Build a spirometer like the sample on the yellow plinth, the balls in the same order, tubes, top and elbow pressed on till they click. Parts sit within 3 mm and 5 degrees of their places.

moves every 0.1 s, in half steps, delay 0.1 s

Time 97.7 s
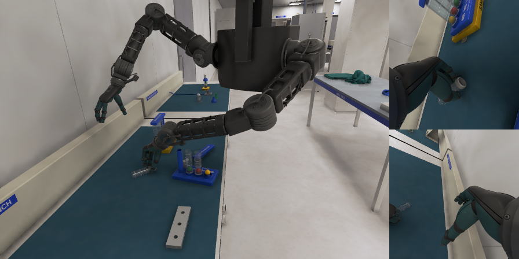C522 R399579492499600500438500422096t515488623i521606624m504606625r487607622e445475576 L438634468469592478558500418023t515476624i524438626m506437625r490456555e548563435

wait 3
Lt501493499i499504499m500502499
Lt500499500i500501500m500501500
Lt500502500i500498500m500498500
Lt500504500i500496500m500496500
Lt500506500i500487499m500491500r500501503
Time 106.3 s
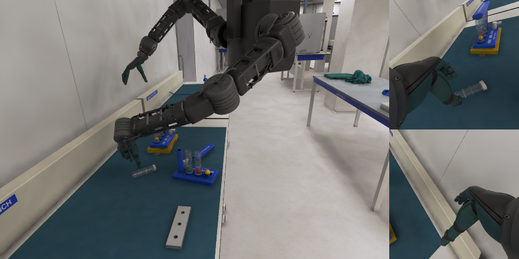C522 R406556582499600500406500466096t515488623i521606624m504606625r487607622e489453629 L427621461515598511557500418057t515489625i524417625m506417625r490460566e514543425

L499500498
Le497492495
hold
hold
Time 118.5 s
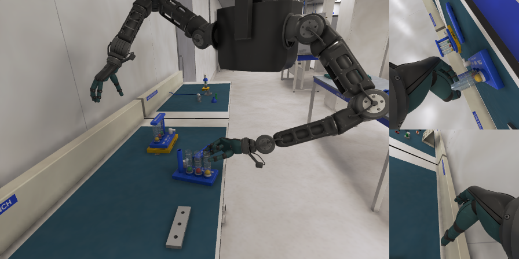C522 R398556495499600500436500423096t515488623i521606624m504606625r487607622e445453578 L503612448410521462540501408024t515473624i524435625m507434625r490460557e636562433

hold
L500502500
hold
Lt501492498i499505499m500503499r500501501
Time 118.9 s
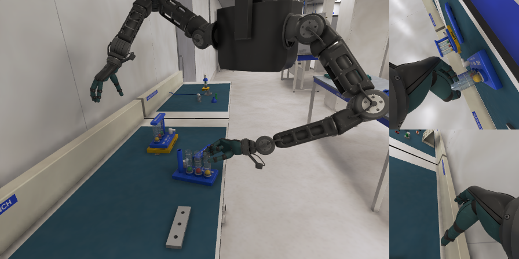C522 R398556495499600500436500423096t515488623i521606624m504606625r487607622e445453578 L503613448410521462540501408024t515473624i524435625m507434625r490460557e636562434

Lt501497500i500502500m500501500r500501500
Lt500501500i500499500m500499500r500499500
Lt500503500i500497500m500497500r500499499
L500500500t500505500i500495500m500495500
Lt501505500i500493500m500494500r500500504
Lt500503500r500501506
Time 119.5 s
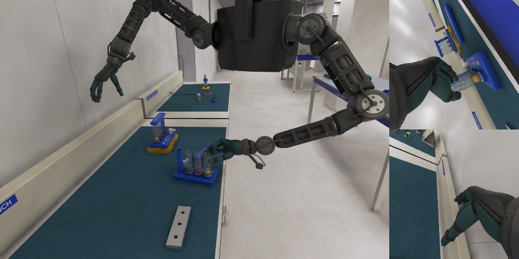C522 R398556495499600500436500423096t515488623i521606624m504606625r487607622e445453578 L503613448410521461540501408030t515477624i524432626m507431625r490460557e636562434

Lt500501500m499498500r500500507
L500498500
L500490500r500499503
L500478500
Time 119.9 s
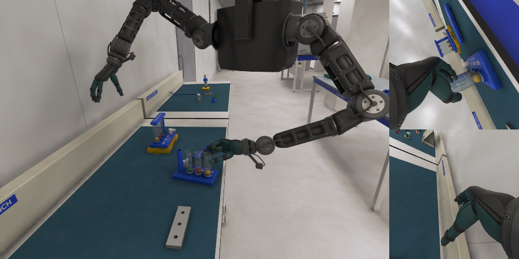C522 R398556495499600500436500423096t515488623i521606624m504606625r487607622e445453578 L503613448410521462540501408038t515480624i524427626m506427625r490460564e636562434

L500460500i500501500
L500448500
L500444500
L500446500
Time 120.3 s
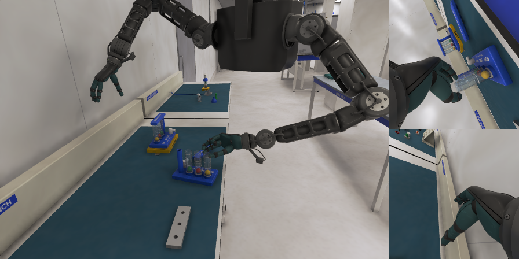C522 R398556495499600500436500423096t515488623i521606624m504606625r487607622e445453578 L503605448410521461540501408038t515480624i524427626m506427625r490460566e638560431

L500450500
L500458500
L499468503
L499478503
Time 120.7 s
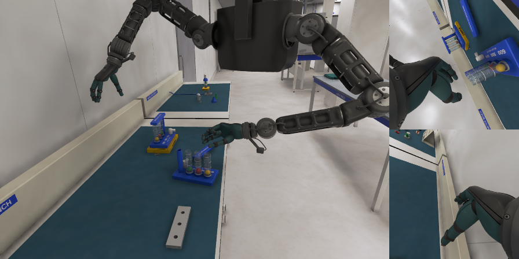C522 R398556495499600500436500423096t515488623i521606624m504606625r487607622e445453578 L503595448410521461540501408038t515480624i524428626m506427625r490460566e640556428

L500488500
hold
hold
hold
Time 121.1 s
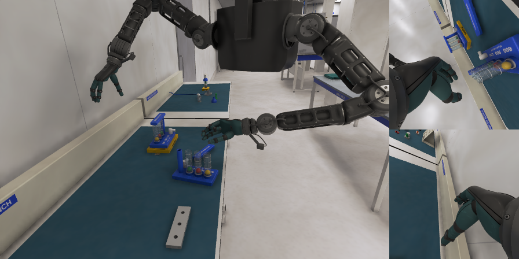C522 R398556495499600500436500423096t515488623i521606624m504606625r487607622e445453578 L503592448410521461540501408038t515480624i524428626m506427625r490460566e640554427

B498498497
B491494488
B480489476
B469482463
B461474452
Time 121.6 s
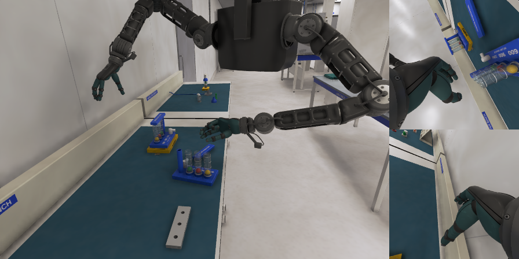C522 R397556504499600500433499425096t515488623i521606624m504606625r487607622e448453586 L501591454409521464537501407038t515480624i524428626m506427625r490460566e637554429

B455468442
B451464436
B449459432
B450455431
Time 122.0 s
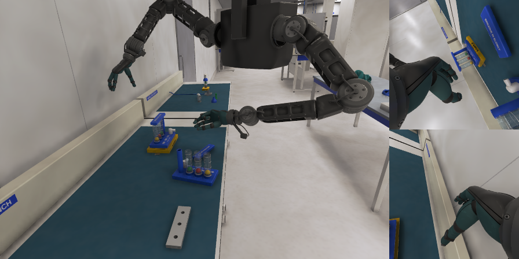C522 R399556553499600500422500437096t515488623i521606624m504606625r487607622e462453625 L494592487404521479521501402038t515480624i524428626m506427625r490460566e624554440

B454454432
B460455437
B466459443
B473464452
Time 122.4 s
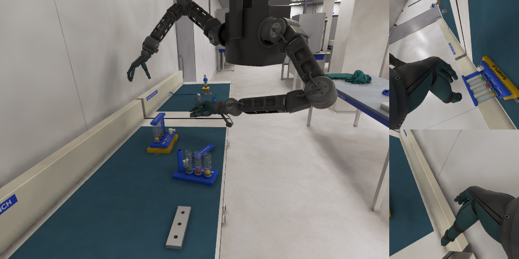C522 R408556613499600500411499454096t515488623i521606624m504606625r487607622e483453672 L487592530402521499502501400038t515480624i524428626m506427625r490460566e605555458

B481472463
B488481476
B495491488
hold
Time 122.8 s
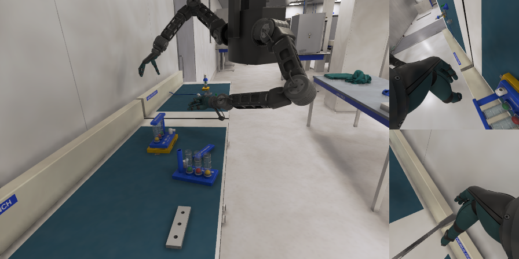C522 R415556647499600500407499464096t515488623i521606624m504606625r487607622e497453696 L485592555403521510490501400038t515480624i524428626m506427625r490460566e594555470

hold
hold
hold
hold
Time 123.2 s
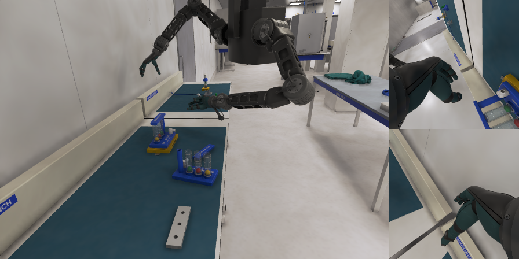C522 R416557648499600500407500464096t515488623i521606624m504606625r487607622e498453697 L484592555403521510490501401038t515480624i524428626m506427625r490460566e593555470

hold
hold
Lt509495501i500491500m500497501r500500501
Lt536477495i501473498m500484504r500501513
Lt551457480i502450487m500456500r497483543
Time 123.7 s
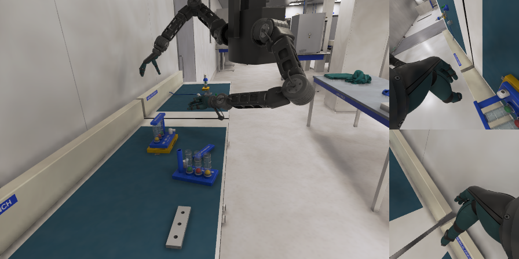C522 R416556648499600500407500465096t515488623i521606624m504606625r487607622e498453697 L484592556403521510490501401038t517479625i524426626m506426626r490460566e593554470

Lt541442463i502446477m499439487r494434550
Lt506438456i501463478m498442474r493404520
Lt488457468i500483487r496420490
Lt491483487i500491492m499490492r499461481
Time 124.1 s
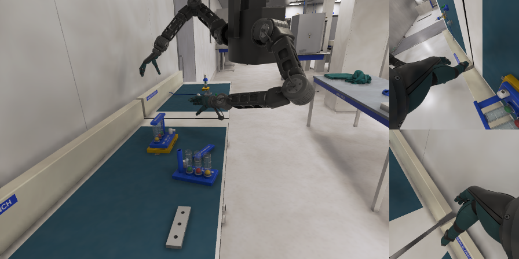C522 R416556648499600500407500465096t515488623i521606624m504606625r487607622e498453697 L484592556403521510490501401038t573418589i526366606m505362616r484398621e593555470

Lt496497498i500510507m500506505r499486489
Lt501510509i498555519m500543521r500512509
Lt494520519i495592494m500591504r504568517
Lt482529522i495579454m501597457r507601484
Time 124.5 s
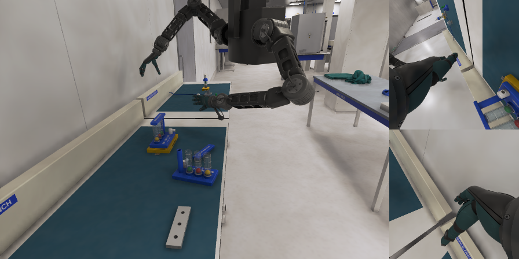C522 R416556648499600500407500465096t515488623i521606624m504606625r487607622e498453697 L484592556403521510490501401013t560401578i526380614m504365617r483361604e593555470

Lt476525516i498540450m501560442r506578447
Lt482515507r503532443
hold
Lt498504501i500499495m500500494
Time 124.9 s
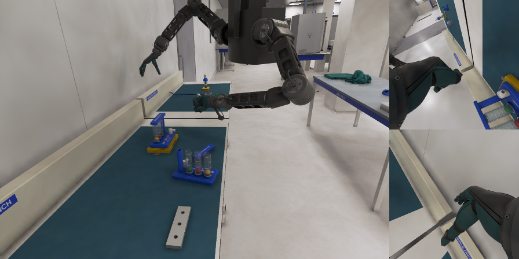C522 R416556648499600500407500465096t515488623i521606624m504606625r487607622e498453697 L484592556403521510490501401000t538431601i521459569m505461571r490463568e593555470

Lt499502501m500499495r500500497
L501498490
L500496478t500501500i500500499
L506500455501496494500t499500500
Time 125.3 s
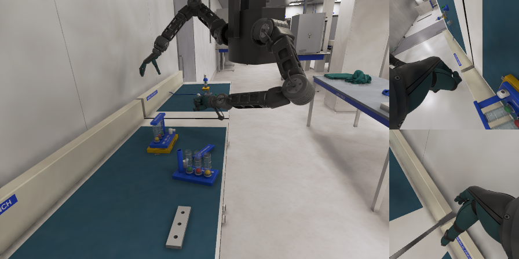C522 R416556648499600500407500465096t515488623i521606624m504606625r487607622e498453697 L484592555403521510490501401000t535434602i521458564m505460564r490462559e593554470

L512504432501490487500
L519508406504478473500
L519506388508466458500
L521508380514458449500
